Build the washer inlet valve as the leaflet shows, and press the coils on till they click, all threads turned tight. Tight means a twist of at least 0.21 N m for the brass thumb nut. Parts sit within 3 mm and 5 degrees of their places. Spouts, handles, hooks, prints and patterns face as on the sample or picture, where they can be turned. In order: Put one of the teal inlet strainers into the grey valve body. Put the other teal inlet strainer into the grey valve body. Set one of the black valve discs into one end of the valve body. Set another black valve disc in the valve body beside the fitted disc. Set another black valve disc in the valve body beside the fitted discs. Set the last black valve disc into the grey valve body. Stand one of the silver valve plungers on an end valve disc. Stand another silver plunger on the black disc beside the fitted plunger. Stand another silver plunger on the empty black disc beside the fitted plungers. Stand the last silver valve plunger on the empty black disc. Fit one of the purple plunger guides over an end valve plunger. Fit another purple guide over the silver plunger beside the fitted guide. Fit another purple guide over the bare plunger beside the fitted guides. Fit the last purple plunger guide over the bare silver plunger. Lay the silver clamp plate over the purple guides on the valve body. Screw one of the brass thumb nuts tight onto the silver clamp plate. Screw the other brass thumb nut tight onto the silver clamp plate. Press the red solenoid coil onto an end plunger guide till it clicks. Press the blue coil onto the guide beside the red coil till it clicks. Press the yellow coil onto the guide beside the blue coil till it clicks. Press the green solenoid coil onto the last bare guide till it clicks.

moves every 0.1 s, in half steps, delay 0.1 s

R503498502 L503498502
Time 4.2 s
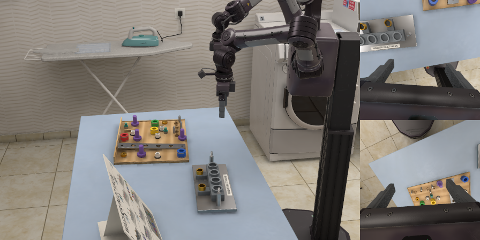C524 R538671760500600500484500401110e607581806 L537689683500600500516500599110e600601646

R503494502 L503494502
R503482502e495484497 L503480502e496482502
R503466502e495466497 L503464502e495464501
R503452502e497458498 L503452502e496454502
R503446502e499458497 L503446502e498454503
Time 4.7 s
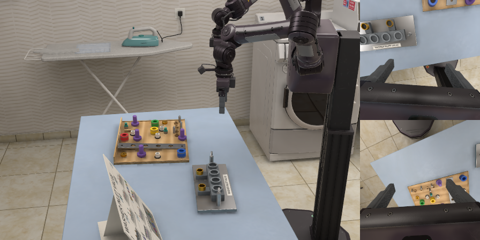C524 R538664760500600500484500401110e607575806 L537682683500600500516500599110e601594646

R503450502e498460496 L502450501e497456505
R502456504e496462495 L502456501e495458504
R501460503e495462497 L502460501e495460501
R502466501e492462498 L503464502e493460500
R503478502e490470497 L503476502e493468500
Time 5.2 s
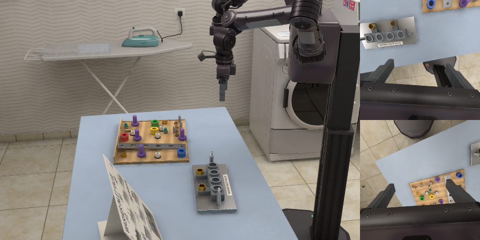C524 R538652760500600500484500401110e607563806 L537670683500600500516500599110e601583646

Re492488498
R503498502
hold
hold
hold
B500500502
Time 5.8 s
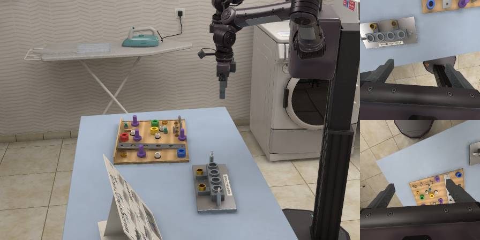C524 R538652760500600500484500401110e607561806 L537670683500600500516500599110e600581646

B502502508
B506505517
B509508528
B512510538
B514512547
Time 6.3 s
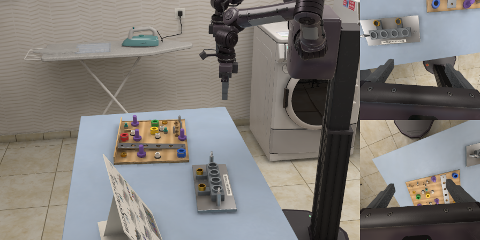C524 R535651752500600500491500400110e599561800 L539669674500600500509500600110e605581640

B517515555
B519517562
B520519568
B521520573
B522521575
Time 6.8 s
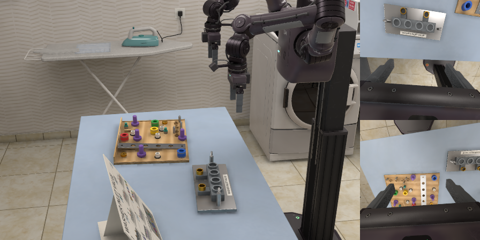C524 R527652717500600500514500401110e577561778 L549669642500600500486500599110e623581624

B523521577
B523522578
B522521577
B521521575
B521520572
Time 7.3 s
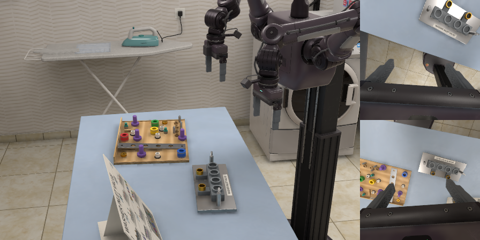C524 R530652671500600500543500410110e560561745 L572670607500600500457500590110e649581612

B520518566
B518516559
B515514552
B513511543
B510509534
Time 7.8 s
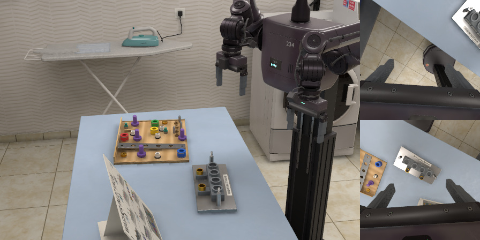C524 R541652638500600501563500422110e554561718 L597670585500600500437500578110e669581607

B507506525
B504504515
hold
hold
hold
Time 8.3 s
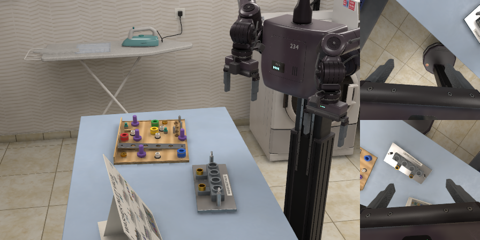C524 R546651629500600500568500426110e553561712 L606669580500600500432500574110e674581607

hold
hold
hold
hold
hold
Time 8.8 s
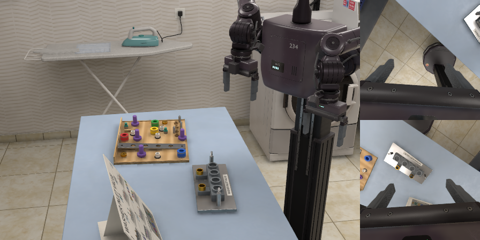C524 R546651629500600500567500426110e553561712 L605670580500600500433500574110e674581607

hold
hold
E491501
E469502
E439505
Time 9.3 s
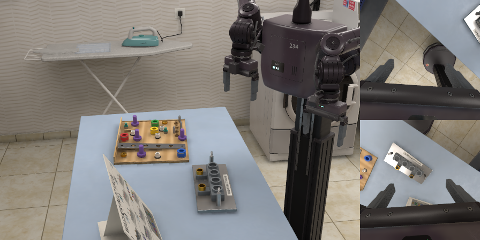C524 R546651630500600500568500426110e553561712 L605669580500600500433500574110e674581607

E408507
E381510
E361511
E349512
E348512
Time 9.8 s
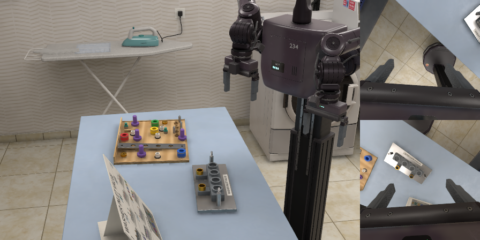C524 R546651629500600500568500426110e553561712 L605669580500600500433500574110e674581607

E357511
E376510
E402508
E435505
hold
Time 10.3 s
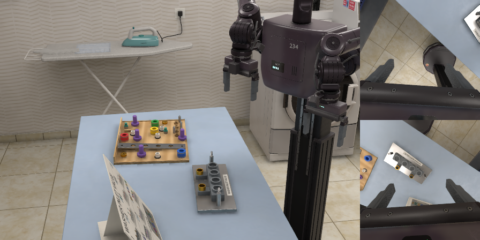C524 R546651630500600500568500426110e553561712 L605669580500600500433500574110e674581607

hold
hold
hold
hold
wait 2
R500518506500502500500
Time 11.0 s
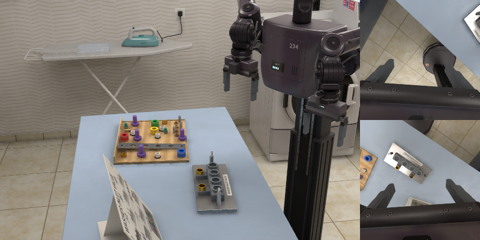C524 R546651630500600500568500426110e553561712 L605669580500600500433500574110e674581607

R498540508500506500460
R491562517500514500460
R484578531498522500460
R475582549498528500460
R468578562500530500460
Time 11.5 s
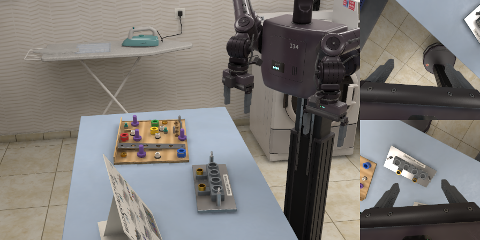C524 R543669636500600500555500416076e545565710 L605670580500600500433500574110e674581607

R464568572500532500460e441518517
R461560576500534500460e420528529
R459552580500536500500e407540541
R455548581500536500500e407548551
R455542581500536500500e412556559
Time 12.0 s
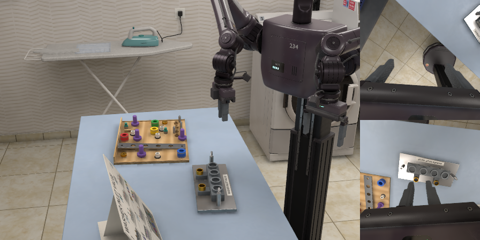C524 R531686656501600500525500403025e523573721 L605669580500600500433500574110e674581607

R457536582500536502500e418562565
R457532582500536502500e426568572
R459530580500536500500e437572578
R459530580502534500500e447578585
R457528580502534500500e459584588
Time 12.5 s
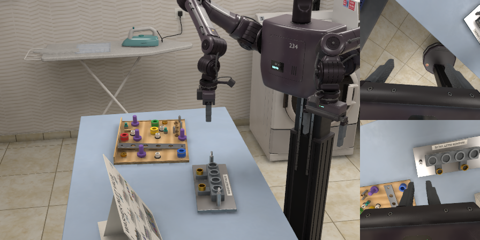C524 R519696678500600500490500400025e504593743 L605669580500600500433500574110e674581607

R457526580500536500500e479570587
R457524580500536502500e495550586
R457522580500536502500
R459522580500536500500
R457522580502536500500
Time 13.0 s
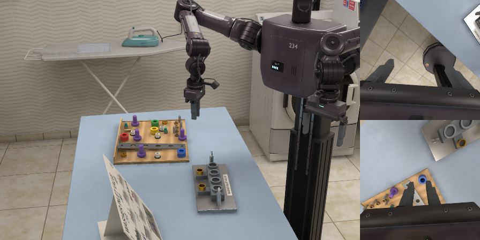C524 R507703699500600499457500410025e503609769 L605669580500600500433500574110e674581607

R457522582502536500500
R455524581500536500500
R457522578500534502500
R473514552500522502500
R488506525502510500500
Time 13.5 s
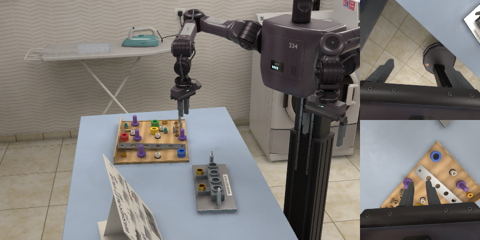C524 R496709719500600499432500427025e512624789 L605669581500600500433500574110e674581607

R495502510502504500500
R496500508500504502500
R495500510500504502500
R497502512500504500500
R497502514500504500500
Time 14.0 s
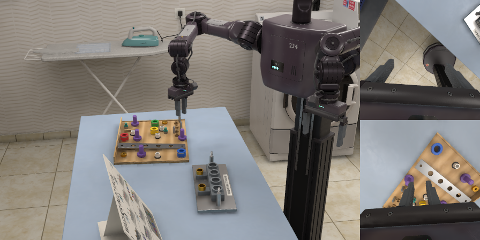C524 R494710722500600500429500430025e514626791 L605669580500600500433500574110e674581607

R495502512500504500500
R495502510500504500500
R495502512500506500500
R495502512
R497502512500504500500
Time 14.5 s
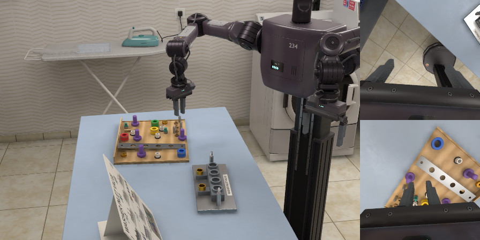C524 R492711725500600500426500433025e516629793 L605669580500600500433500574110e674581607

R499502510500504500500
R500504508500504500500
R497504510500504500500
R493502516500506502500
R479510543500516502500e519504519 Le496502498
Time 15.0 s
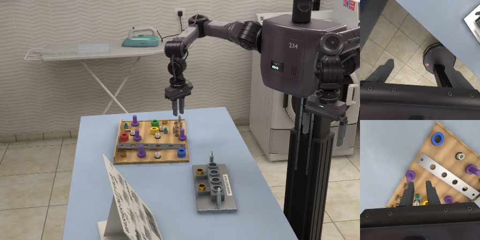C524 R491712728500600500423500436025e518631795 L605669580500600500433500574110e674581607

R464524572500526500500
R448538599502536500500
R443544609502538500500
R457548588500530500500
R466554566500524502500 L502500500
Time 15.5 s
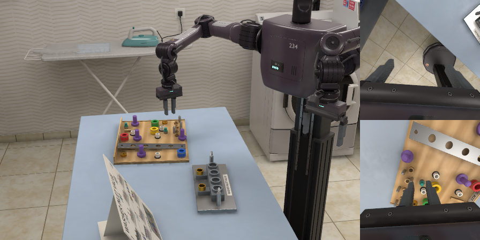C524 R479722749501600500409500460025e526632802 L605669581500600500433500574110e674581607

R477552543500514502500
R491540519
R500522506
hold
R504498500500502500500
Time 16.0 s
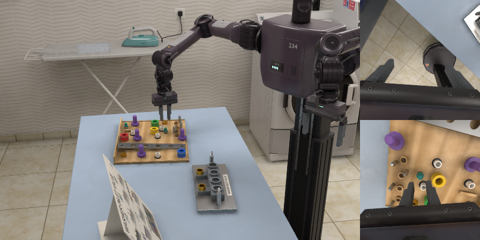C524 R475731756500600500406500465025e525632801 L605669580500600500433500574110e674581607

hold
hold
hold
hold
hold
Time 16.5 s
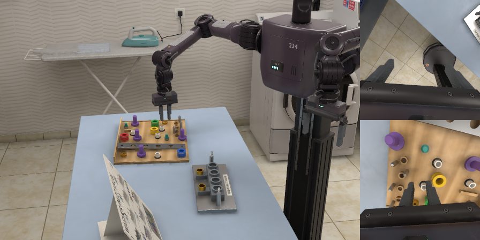C524 R475731756500600500406500466025e525632801 L605669580500600500433500574110e674581607

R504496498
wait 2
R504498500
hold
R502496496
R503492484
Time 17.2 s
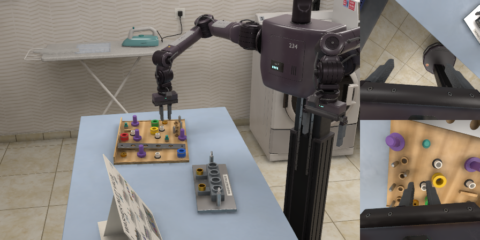C524 R476731755500600500406500466025e525632801 L605669580500600500433500574110e674581607

R506492466
R507502444
R508516430
R510526430
R507530442
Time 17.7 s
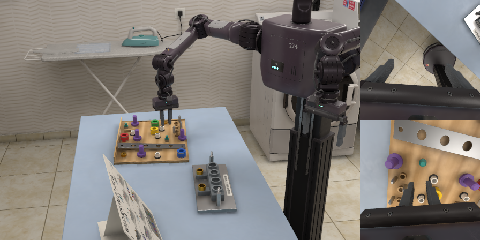C524 R477733740500600500406500466025e516630793 L605669580500600500433500574110e674581607

R506528464
R505520486
R502508496
R502502500
hold
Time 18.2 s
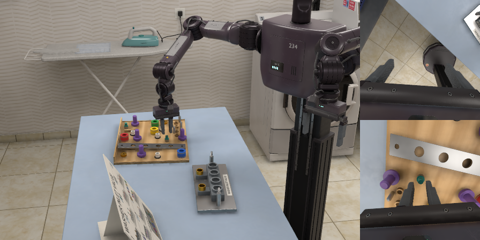C524 R478738735500600500406500466025e512631789 L605669580500600500433500574110e674581607

hold
R502504498
R502514496
R502524498
R502528500
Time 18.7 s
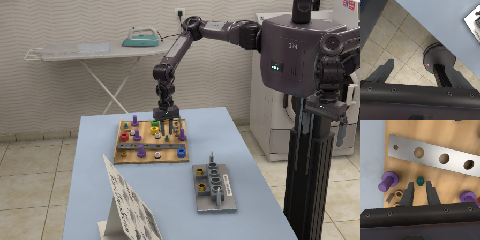C524 R478742734500600500406500466025e511631787 L605669580500600500433500574110e674581607

R502518502
R502504500
hold
R502498500500500500482
hold
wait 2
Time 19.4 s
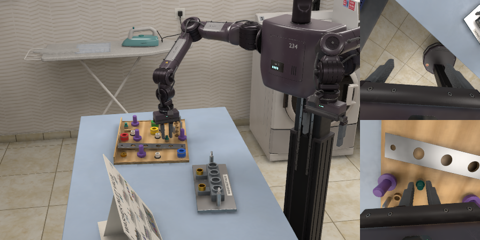C524 R477744734500600500406500466025e510631786 L605669580500600500433500574110e674581607

hold
hold
hold
hold
R502496500
R502484498
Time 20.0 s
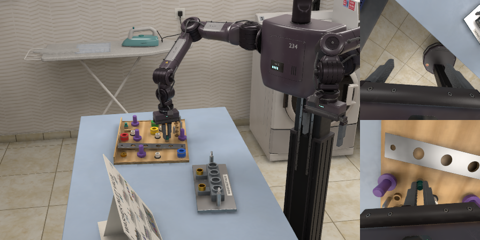C524 R477744734500600500406500466012e510631786 L605669580500600500433500574110e674581607

R504472492500498502500
R514468471500494500500
R521470445500490500500
R527474421502486500500
R532478406502480500500
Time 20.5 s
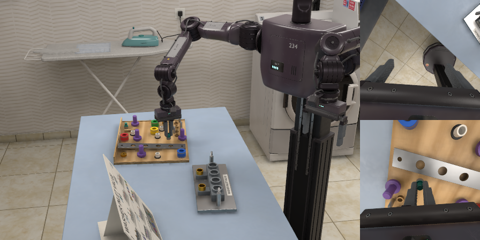C524 R481737723500600500409500459012e507631782 L605669581500600500433500574110e674581607

R534480400500476500500e458490427
R536482400498476500500
R534482400498474500500
R536484402500472500500
R534486402500472500500
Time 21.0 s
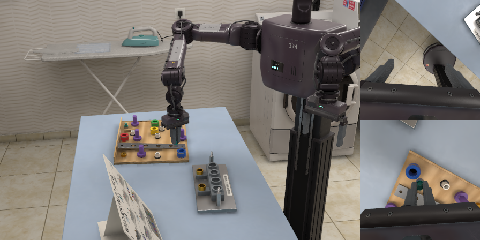C524 R490732695500600500421500438012e497629760 L605669580500600500433500574110e674581607

R534486400500472500500
R534488400500472500500
R534488402498472500500e494492399
R534490402498472500500
R534490400498472500500
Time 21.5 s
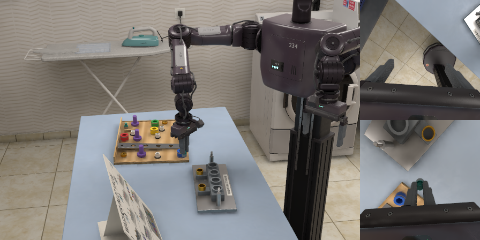C524 R499729667500600500441500419012e495628733 L605669580500600500433500574110e674580606

R534494402500472500500
R534492402500474500500
R534494402500476502500
R532498402498476502500
R532504408498480500500
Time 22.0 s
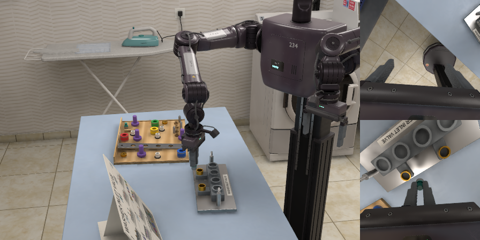C524 R508728638500600500463500407012e504629706 L605670580500600500433500574110e674581606

R529508418498484500500
R520514441500490500500
R510516467
R505510488498500500500
hold
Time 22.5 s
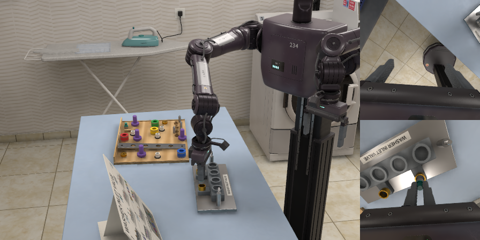C524 R513732623500600500470501405012e514632692 L606670580500600500433500574110e674581606

hold
R500498504
hold
R502506502
R504512504
